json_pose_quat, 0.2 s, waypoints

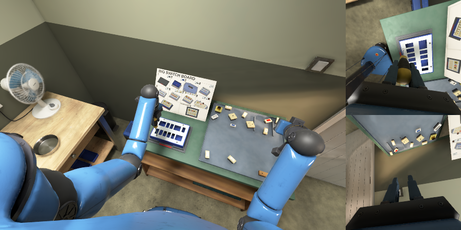R 542 -359 410, 75 -23 -62, 29 96 0, 26. L 558 218 229, 0 0 -100, 86 -50 0, 30. Base. Camera 102 16 945, 58 13 -80, 21 -98 0
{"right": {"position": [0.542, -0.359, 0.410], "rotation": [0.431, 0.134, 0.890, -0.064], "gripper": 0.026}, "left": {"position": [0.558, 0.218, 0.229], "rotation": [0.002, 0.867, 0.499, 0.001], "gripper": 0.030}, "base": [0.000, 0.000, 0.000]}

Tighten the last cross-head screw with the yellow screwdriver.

{"left": {"position": [0.563, 0.218, 0.229], "rotation": [0.001, 0.553, 0.833, 0.001], "gripper": 0.000}, "base": [0.000, 0.001, 0.000]}
